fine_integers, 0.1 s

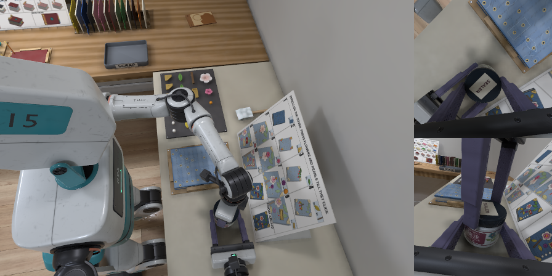R 444 -102 18, 6 95 -31, 100 -7 0, 78. L 444 -104 60, 0 -1 -100, 55 84 -1, 82. Base. Camera 319 -290 898, 12 48 -87, 98 -18 3
44437,-10203,1797,-14900,-13948,-10865,7759,44435,-10377,5977,8952,30089,-142,8236,0,0,0

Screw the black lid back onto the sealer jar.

44333,-12892,2699,-14969,-13922,-10902,10459,44487,-10160,8577,8825,30126,-139,10036,0,-1,-1
